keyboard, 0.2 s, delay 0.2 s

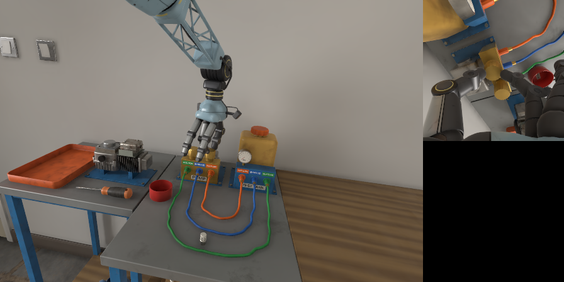R 21 309 758, 1 100 0, -54 1 -84, 27, tips 0 -27 175, 30 115 165, 0 23 177, -30 114 165. Camera 457, 3 35 94, 100 -8 0

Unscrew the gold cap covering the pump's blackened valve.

> d1 r2 w1 e2 z2 thumb 0 -2 0 middle 0 2 0
